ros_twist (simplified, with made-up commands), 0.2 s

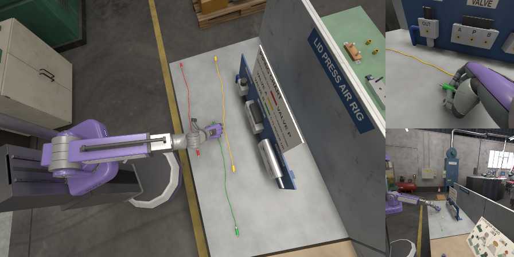R 700 -97 4, 17 47 -87, 94 -34 -1, 0, tips 18 36 104, 19 57 103, 7 32 76, -8 29 69, -16 30 59. Base. Camera 585 -407 980, 0 34 -94, 88 -44 -16

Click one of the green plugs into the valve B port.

twist: {linear: {x: 0.008, y: -0.018, z: 0.099}, angular: {x: 0.00, y: 0.01, z: -0.63}}
gripper: {position: 0.000}
thumb: {thumb_x: -0.005, thumb_y: -0.039, thumb_z: 0.034}
index: {index_x: -0.010, index_y: 0.033, index_z: 0.039}
middle: {middle_x: 0.003, middle_y: -0.004, middle_z: -0.013}
ring: {ring_x: 0.001, ring_y: 0.002, ring_z: -0.011}
little: {little_x: -0.003, little_y: 0.000, little_z: -0.008}
cmd_vel: {linear: {x: 0.000, y: 0.000}, angular: {z: 0.00}}
